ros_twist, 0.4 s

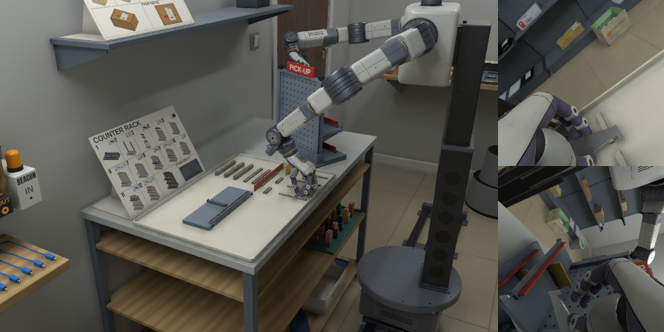R 574 -78 273, 11 52 -84, -90 42 14, 13, tips 15 33 125, 23 61 125, 6 61 125, -10 40 66, -22 39 60. L 377 449 19, 0 0 -100, 99 -12 0, 21, tips 15 -25 124, 24 -59 125, 6 -64 125, -9 -40 59, -21 -40 54. Base. Camera -59 1928 791, 37 -84 -40, -92 -39 -2

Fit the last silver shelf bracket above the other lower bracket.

right_twist: {linear: {x: 0.000, y: 0.000, z: 0.000}, angular: {x: 0.00, y: 0.00, z: 0.00}}
right_gripper: {position: 0.013}
right_thumb: {thumb_x: 0.000, thumb_y: 0.000, thumb_z: 0.000}
right_index: {index_x: 0.000, index_y: 0.000, index_z: 0.000}
right_middle: {middle_x: 0.000, middle_y: 0.000, middle_z: 0.000}
right_ring: {ring_x: 0.000, ring_y: 0.000, ring_z: 0.000}
right_little: {little_x: 0.000, little_y: 0.000, little_z: 0.000}
left_twist: {linear: {x: -0.001, y: 0.000, z: 0.030}, angular: {x: 0.00, y: 0.00, z: 0.00}}
left_gripper: {position: 0.007}
left_thumb: {thumb_x: 0.000, thumb_y: 0.007, thumb_z: 0.002}
left_index: {index_x: 0.002, index_y: -0.004, index_z: 0.000}
left_middle: {middle_x: -0.001, middle_y: -0.003, middle_z: 0.000}
left_ring: {ring_x: 0.000, ring_y: -0.002, ring_z: -0.004}
left_little: {little_x: -0.001, little_y: -0.002, little_z: -0.003}
cmd_vel: {linear: {x: 0.000, y: 0.000}, angular: {z: 0.000}}
